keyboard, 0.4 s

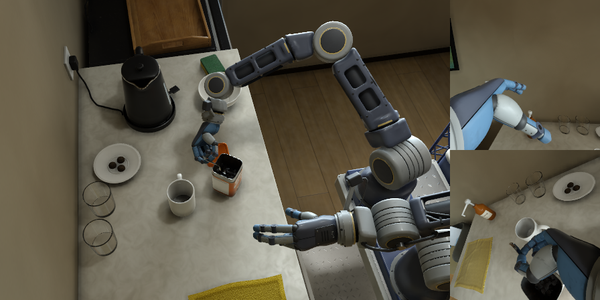R -37 1010 618, 33 30 -89, -77 63 -8, 0, tips 15 31 90, 16 42 91, 5 38 52, -8 36 47. L 101 762 334, -72 55 43, 68 42 60, 81, tips 13 11 103, 20 -89 104, 5 -89 105, -8 -34 56. Camera 1178, 0 84 55, 100 -1 0

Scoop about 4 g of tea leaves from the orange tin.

R> d4 f23 w2 l1
